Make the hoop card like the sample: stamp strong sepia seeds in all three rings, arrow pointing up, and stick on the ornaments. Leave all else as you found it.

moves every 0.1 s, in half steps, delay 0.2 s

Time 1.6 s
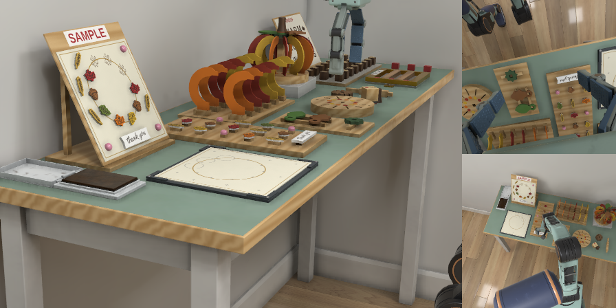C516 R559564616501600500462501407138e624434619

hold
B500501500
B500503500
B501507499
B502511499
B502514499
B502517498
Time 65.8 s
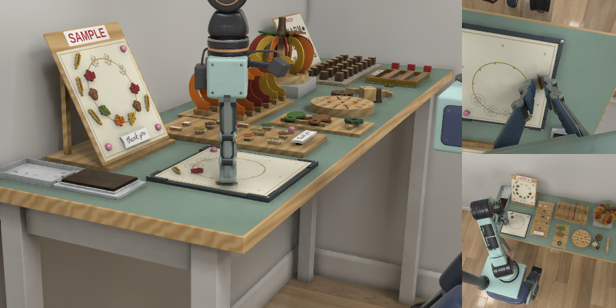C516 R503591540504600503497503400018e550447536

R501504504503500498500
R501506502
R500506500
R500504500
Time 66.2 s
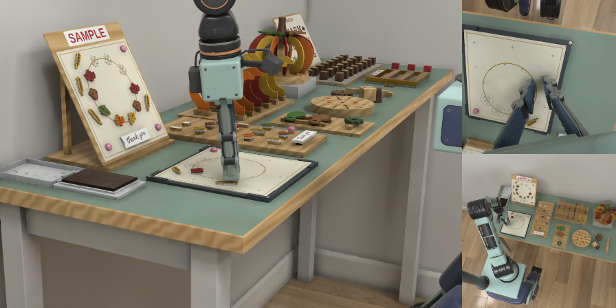C516 R504591543511599509498509400018e548450532

hold
R500500500
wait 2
R500502500
R500504500
R500500500
R500490500
R500484500
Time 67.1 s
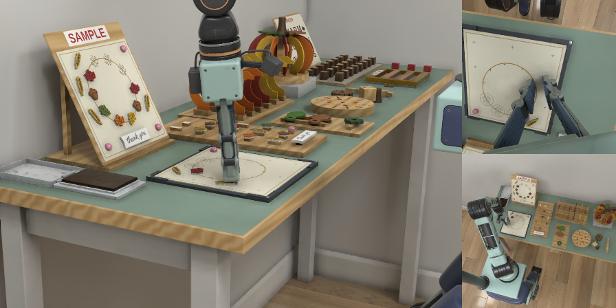C516 R504591543511599509498509400018e547450532

hold
hold
R500500500
hold
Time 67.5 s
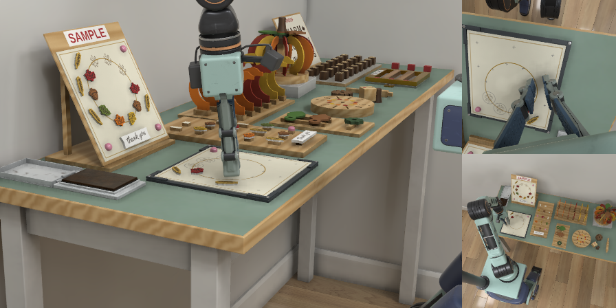C516 R504589543511599509498509400018e549449532

R504490512500498500513
R509474534498496501500
R516468563497496502500
R521472590497494502500
R525480604497492502500
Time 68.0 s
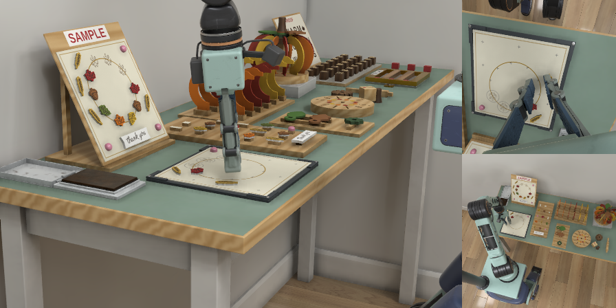C516 R505587546511599509499509400027e551447534

R526486609498492504500
R526490609498492504500e519494551
R526494609497490502500e516498553
R527496610497490502500e515502559
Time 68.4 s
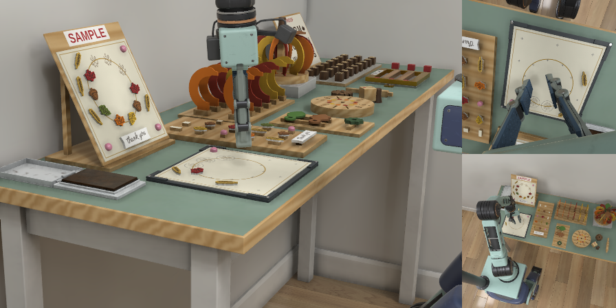C516 R510582567508599507504506400031e557443545

R527500610496492505500e515506562
R526502609496492505500
R526504609498490504500
R525506607498490504500
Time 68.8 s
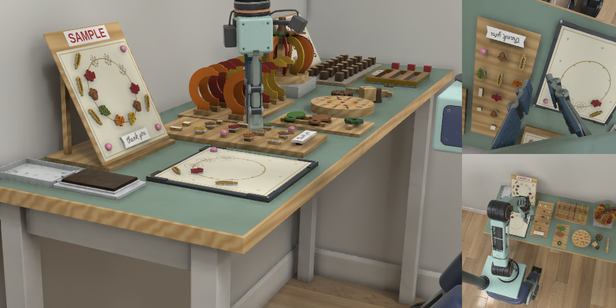C516 R515581591504600503510503401031e560443558

R524510600498492504500
R521514585500494503500
R515518559498496501500
R509516531
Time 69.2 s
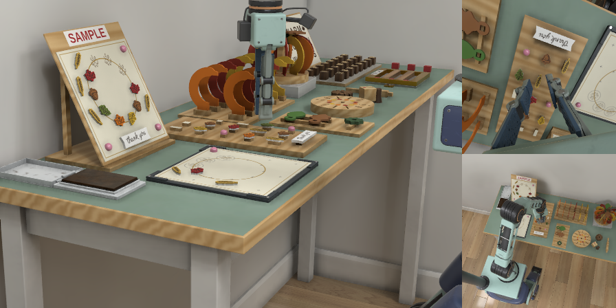C516 R520582614501600501517500401031e563447573

hold
R498502501503500500500
hold
hold
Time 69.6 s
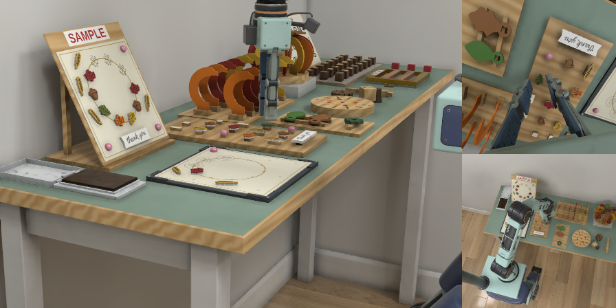C516 R522585622501600499519499402031e563451579

R500508500
R502518499
R500522500
R500516500
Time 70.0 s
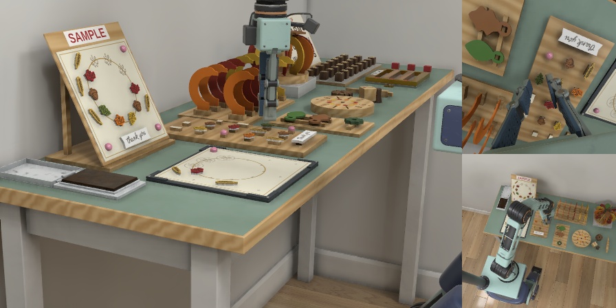C516 R522586622501600500519500402031e563451579

R500508500
hold
hold
hold
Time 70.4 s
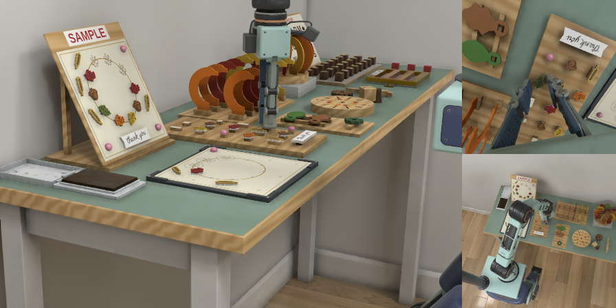C516 R522590622501600500519500402031e561452580

R500500500500500500485
hold
hold
hold
R500500500500500500494
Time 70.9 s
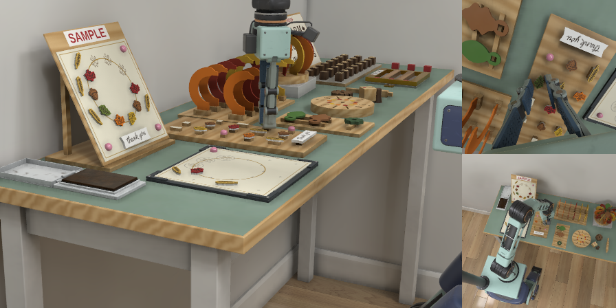C516 R522590622501600500519500402021e561453580

hold
R498490491500496500500
R494474476500492500500
R486470450500486500500
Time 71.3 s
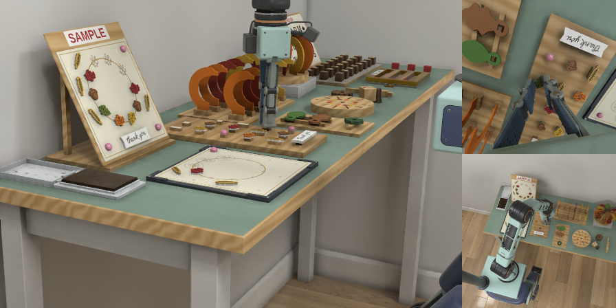C516 R522590622501600500519500402019e561453580

R479480420500478500500
R474490398499470498500
R474496394499468498500
R473498397499470498500
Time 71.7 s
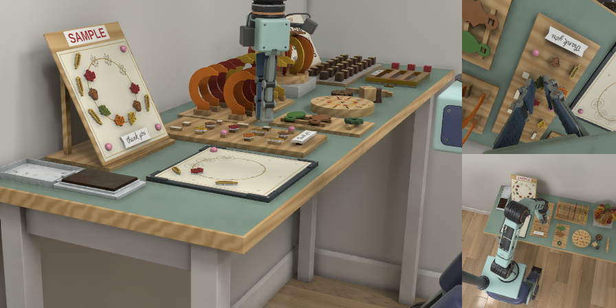C516 R520585612500600501530500404019e563448574

R474500394500470500500
R474502394498470501500
R472504392498468501500
R473504397500468500500
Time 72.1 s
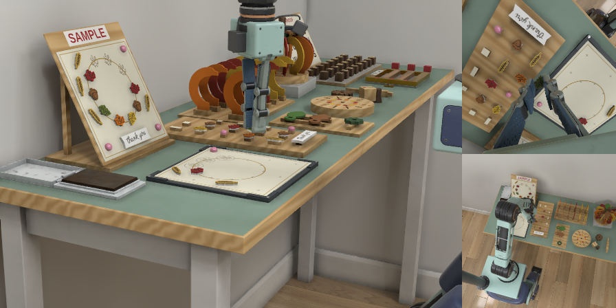C516 R514584589501600501551500414019e562444564

R474506394499468498500
R474508394499470498500
R474512401498472501500
R479514420498478501500
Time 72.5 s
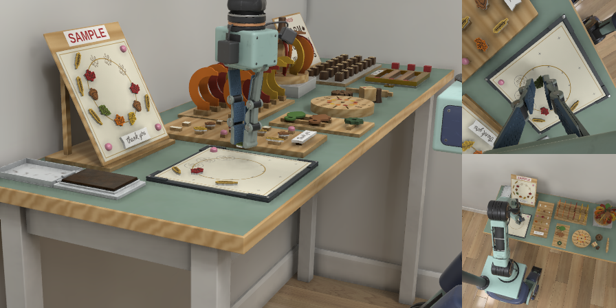C516 R509585566501600501570500429019e559443555

R487516444498484501500
R491514469498490501500
R497508487
hold
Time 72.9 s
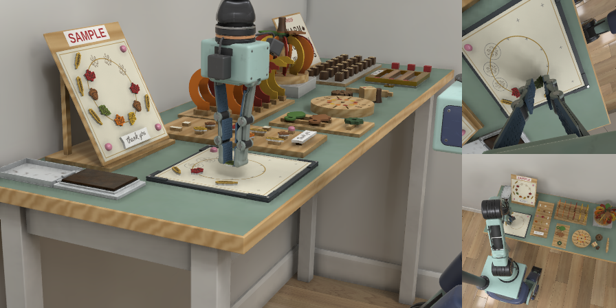C516 R505588548501600501581500442019e554445548

R501500502
hold
hold
R500508500
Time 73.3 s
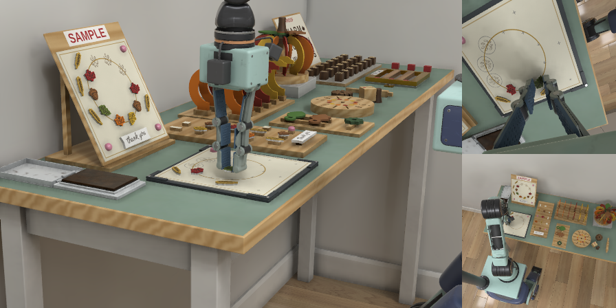C516 R504589546500600500582500443019e554445548

R501516502500500497500
R500518503
R500514500
R500510500
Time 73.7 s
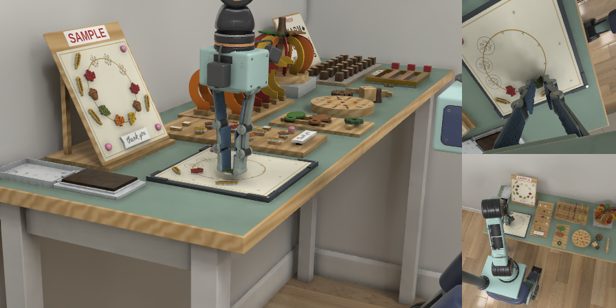C516 R505591547501600501582499443019e552447548

R500506500
hold
hold
R500502500500500500510
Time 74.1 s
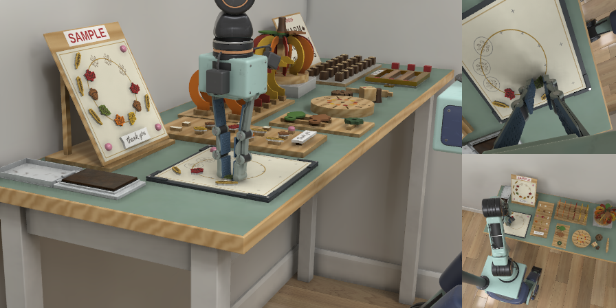C516 R505593547502600501582499443019e551448548

R500502500500500500509
R500502500
hold
R500496500
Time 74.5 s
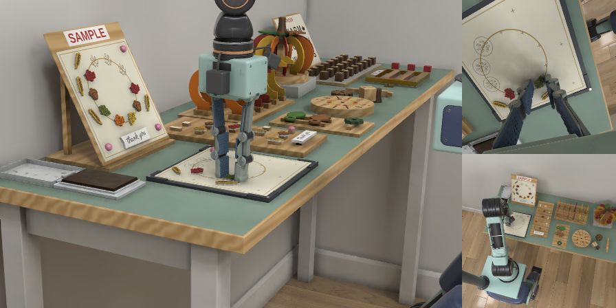C516 R504593547501600501582499443029e551448548

R500486500
R495484506508500501500
R484488522522500503500
R480496523524500502500
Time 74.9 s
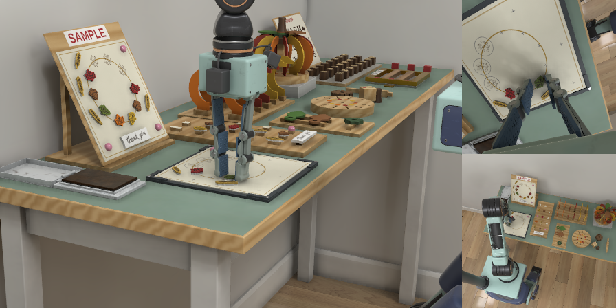C516 R504592547501600501582499443028e551447548

R488502514
R496504505
R500504500501500502500
R502504499
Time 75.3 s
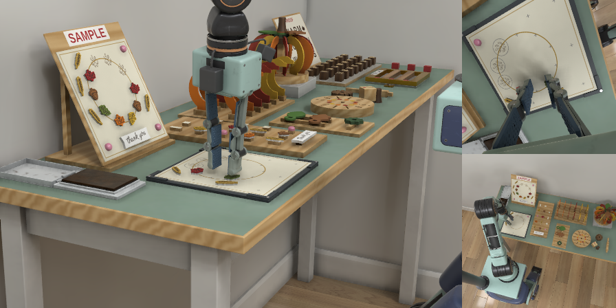C516 R501591551500599513582507443028e550447540

R502506499
R500504500
R500500500
R500498500
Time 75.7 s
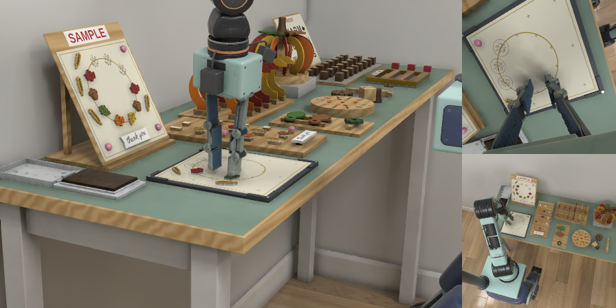C516 R502591551499599514582508444028e550448540

R500500500
R498502501
R498506501
R500500500
R500488500
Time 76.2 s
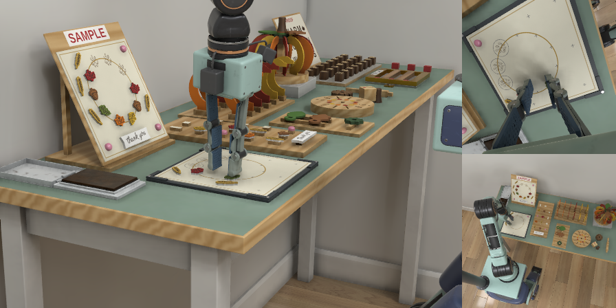C516 R502591551499599514582508444028e550448540

R500484500
hold
R500498500
hold
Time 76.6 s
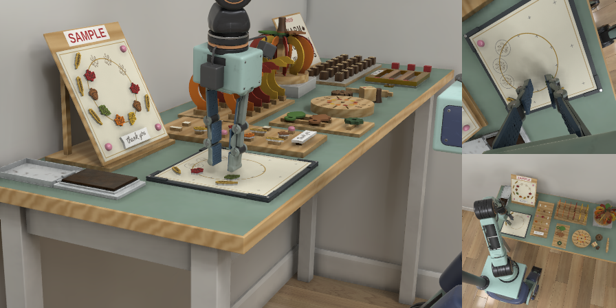C516 R502589551499599514582508444028e551446540

hold
R503484513498510501509
R506470528498520501500
R510470543497528502500
R512478549496534501500
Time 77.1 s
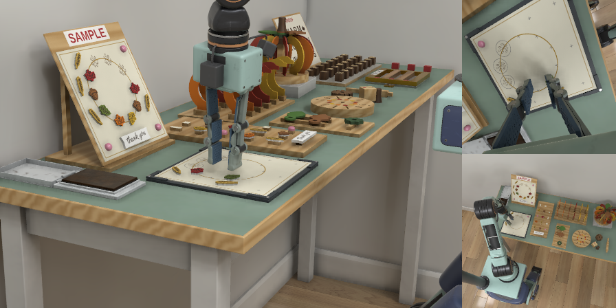C516 R502588552500599513581508441031e552446540

R513486553496538501500e511494514
R512488554497538502500e508496514
R512492554497536502500
R512494554497536502500
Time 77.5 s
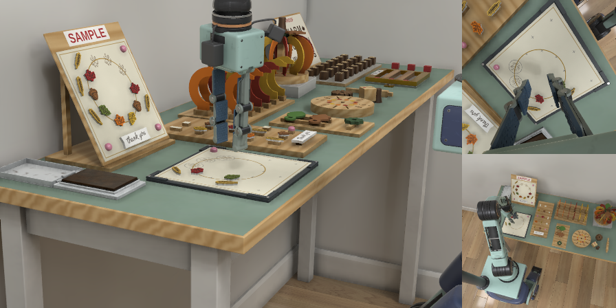C516 R504582562501599511564507423037e557443544

R513496553498538501500
R513498553498538501500
R512500551497536502500
R512500554497536502500
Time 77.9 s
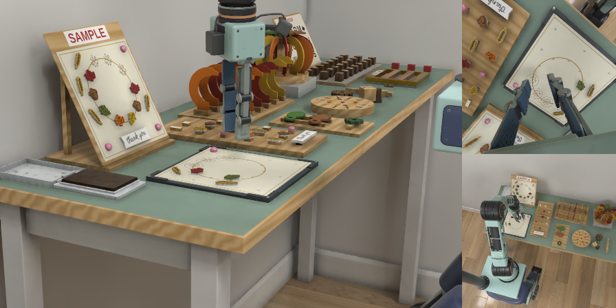C516 R506581573502600508540507409037e558443549

R512500554497538502500
R512502551496538501500
R512504551497536502500
R513506553497536502500
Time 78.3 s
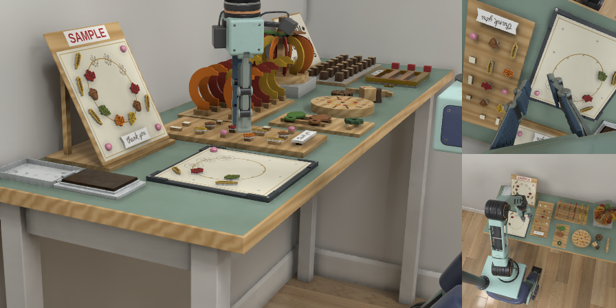C516 R509581585502600505513505401037e558444554

R512508551497536502500
R508512547497532502500
R507516535498524501500
R506516524500516500500
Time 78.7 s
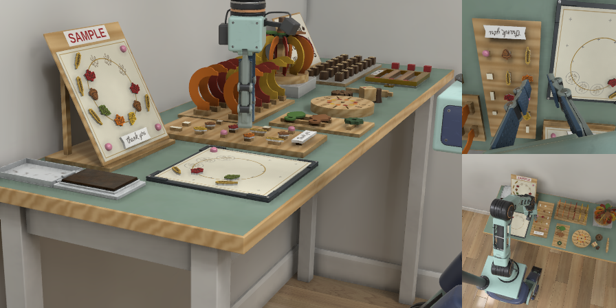C516 R511582596502600501485502401037e557446560

R503510510500508500500
hold
hold
hold
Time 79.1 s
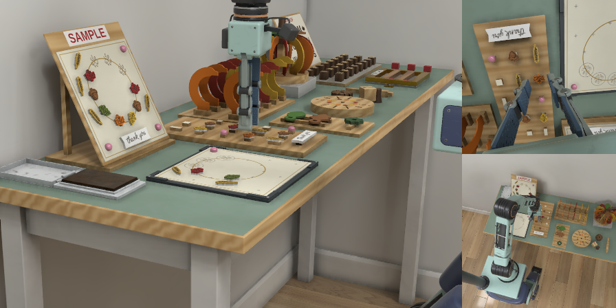C516 R512585602502600500472500404037e555448564

R500510500
R500520500501500502500
R500522500
R502516499
R502510499
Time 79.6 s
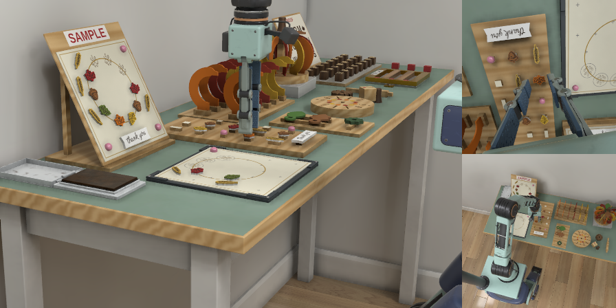C516 R512587602501600500472501404037e555449564

hold
hold
hold
R500500500500500500485
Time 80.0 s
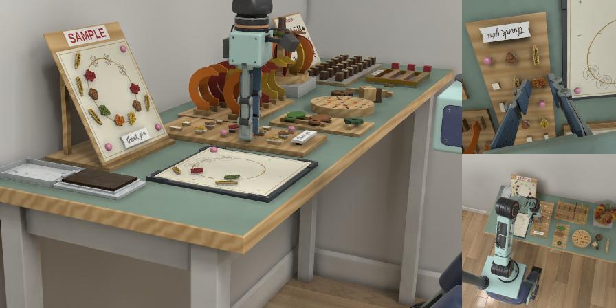C516 R513590602501600501472501404037e554450565

hold
hold
hold
R500500500500500500494
hold
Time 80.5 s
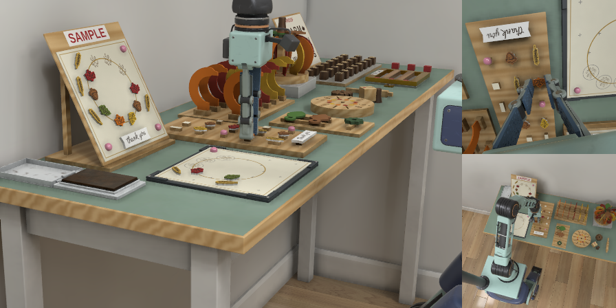C516 R513590601501600501472501404025e554450565

R499490493
R498472478
R499468453
R499478420
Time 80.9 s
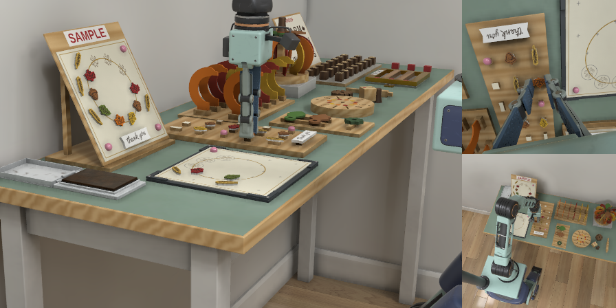C516 R513588600501600500472501404025e554450565

R500492399499502498500
R500498392
R499502394
R498504396
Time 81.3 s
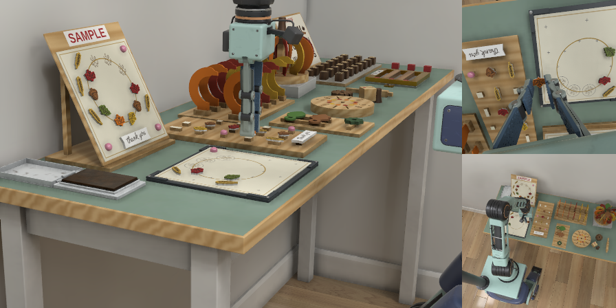C516 R513584583501600501471501404025e557444555

R499508397
R500512402
R500518419497502500500
R500520444
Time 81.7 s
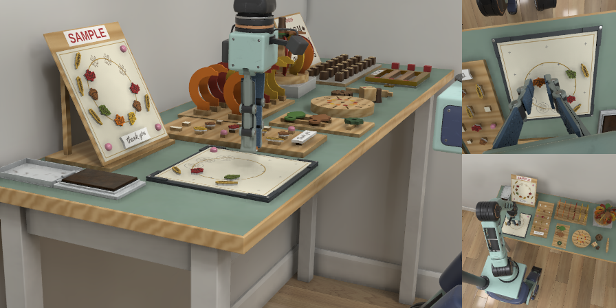C516 R513585560501600501471501404025e558442544

R499516473
R499508493500500500500
hold
R500500500
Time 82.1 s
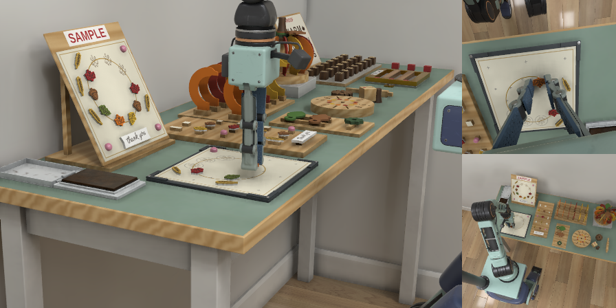C516 R513589550501600500470501405025e556443538

hold
R500504500
R500512500
R500516500
R500514500
